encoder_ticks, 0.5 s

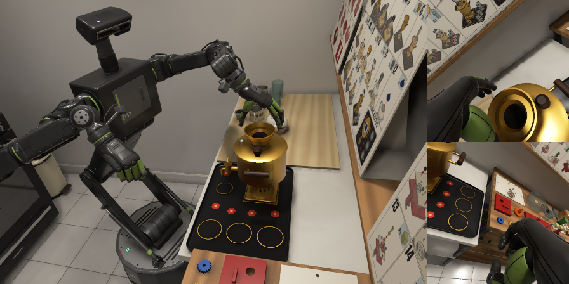R joints 100 81 -77 133 -102 83 -128, 391 -302 256, 0 0 -100, 100 0 0, 8, tips 17 31 106, 18 64 108, 7 43 74, -10 41 66, -22 39 60. L joints 104 13 -86 68 64 -91 73, 623 56 294, 0 -1 -100, -94 -33 1, 96, tips 15 15 121, 21 -109 122, 4 -110 123, -12 -110 120, -28 -107 100. Torso joints 375. Base. Camera 1024 -708 827, -51 65 -56, 83 55 -12
3182,2974,1176,3560,885,2989,587,8,17,31,106,18,64,108,7,43,74,-10,41,66,-22,39,60,3226,2195,1074,2825,2781,1018,2873,96,15,15,121,21,-109,122,4,-110,123,-12,-110,120,-28,-107,100,375,0,0,2048

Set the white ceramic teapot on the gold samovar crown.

3181,2976,1175,3559,885,2987,585,8,17,31,107,18,63,108,7,43,74,-10,41,66,-21,39,60,3184,2427,1066,3064,2765,1040,2890,96,15,23,117,21,-117,117,4,-117,119,-12,-118,115,-28,-115,94,376,0,0,2048
